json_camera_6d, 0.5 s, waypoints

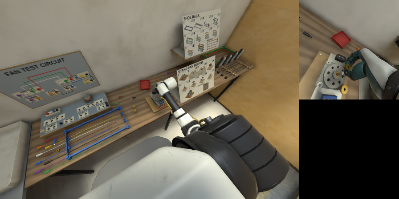R 83 -65 852, 0 58 82, -31 -78 55, 16, tips 15 32 124, 24 62 125, 6 62 125, -10 41 56, -22 41 51. Base. Head -29 55. Camera 1553, 0 -57 -82
{"arm": {"position": [0.083, -0.065, 0.852], "rotation": [-0.952, 0.250, -0.178, -0.307, -0.777, 0.549], "gripper": 0.016, "thumb": [0.015, 0.032, 0.124], "index": [0.024, 0.062, 0.125], "middle": [0.006, 0.062, 0.125], "ring": [-0.010, 0.041, 0.056], "little": [-0.022, 0.041, 0.051]}, "base": [0.000, 0.000, 0.000], "head": [-0.507, 0.958]}

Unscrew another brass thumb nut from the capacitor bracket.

{"arm": {"position": [0.082, -0.065, 0.852], "rotation": [-0.762, -0.529, 0.374, 0.648, -0.621, 0.442], "gripper": 0.023, "thumb": [0.015, 0.028, 0.124], "index": [0.024, 0.065, 0.125], "middle": [0.006, 0.066, 0.125], "ring": [-0.010, 0.040, 0.060], "little": [-0.022, 0.040, 0.055]}, "base": [0.000, 0.000, 0.000], "head": [-0.508, 0.958]}
